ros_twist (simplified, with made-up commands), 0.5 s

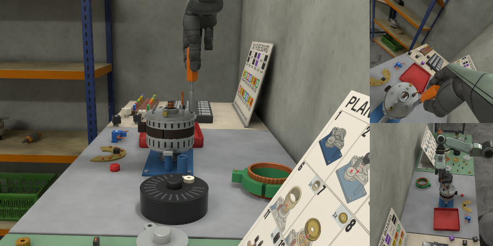R 651 -206 256, 0 0 -100, 42 91 0, 23, tips 20 35 148, 30 79 150, 8 76 149, -13 51 67. Base. Camera 238 -950 323, 45 86 -25, 89 -46 2

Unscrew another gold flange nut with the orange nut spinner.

twist: {linear: {x: 0.001, y: 0.000, z: 0.001}, angular: {x: 0.00, y: 0.00, z: 0.00}}
gripper: {position: 0.032}
thumb: {thumb_x: 0.000, thumb_y: -0.009, thumb_z: 0.000}
index: {index_x: 0.000, index_y: 0.010, index_z: 0.000}
middle: {middle_x: 0.000, middle_y: 0.012, middle_z: 0.002}
ring: {ring_x: 0.002, ring_y: -0.002, ring_z: 0.010}
cmd_vel: {linear: {x: 0.000, y: 0.000}, angular: {z: 0.000}}
